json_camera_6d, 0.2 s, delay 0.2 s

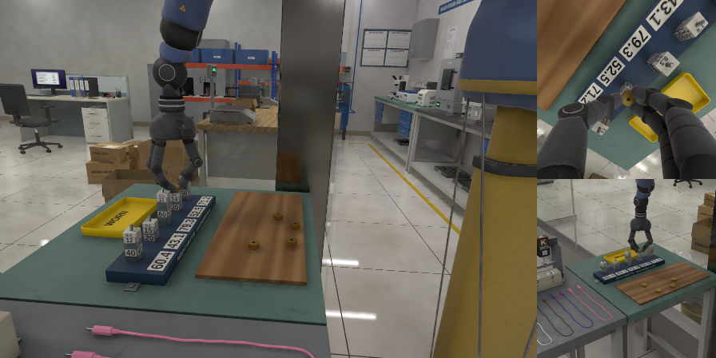R -234 7 836, -3 95 30, -82 15 -55, 11, tips 0 -17 176, 15 17 178, -15 16 178. Base. Camera 373, 3 -95 -31
{"arm": {"position": [-0.234, 0.007, 0.836], "rotation": [0.568, 0.265, -0.779, -0.823, 0.146, -0.550], "gripper": 0.011, "thumb": [0.000, -0.017, 0.176], "index": [0.015, 0.017, 0.178], "middle": [-0.015, 0.016, 0.178]}, "base": [0.000, 0.000, 0.000]}

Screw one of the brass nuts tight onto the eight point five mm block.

{"arm": {"position": [-0.233, 0.007, 0.837], "rotation": [0.571, 0.265, -0.777, -0.820, 0.148, -0.553], "gripper": 0.022, "thumb": [0.000, -0.023, 0.175], "index": [0.015, 0.023, 0.177], "middle": [-0.015, 0.023, 0.178]}, "base": [0.000, 0.000, 0.000]}
